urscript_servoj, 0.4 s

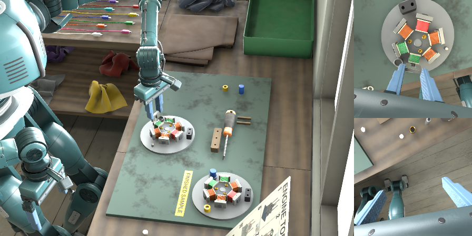R joints 97 78 -95 123 -88 91 -135, 360 -329 207, 0 0 -100, 0 -100 0, 110. L joints 87 48 -107 114 80 -74 50, 397 189 89, 1 0 -100, -31 -95 0, 31. Torso joints 387. Base. Camera 1041 -1035 1301, -31 67 -67, 92 38 -5
servoj([1.6965, 1.3580, -1.6639, 2.1475, -1.5322, 1.5813, -2.3528]) # right
rq_move(0) # right
servoj([1.5185, 0.8417, -1.8638, 1.9972, 1.3906, -1.2850, 0.8681]) # left
rq_move(183) # left
set_torso([0.387])
set_base([0.000, 0.000, 0.0000])

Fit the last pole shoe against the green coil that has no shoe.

servoj([1.6959, 1.3580, -1.6641, 2.1481, -1.5332, 1.5805, -2.3523]) # right
servoj([1.5114, 0.8417, -1.8659, 1.9968, 1.3856, -1.2812, 0.8784]) # left
rq_move(255) # left
set_base([0.000, 0.000, -0.0003])
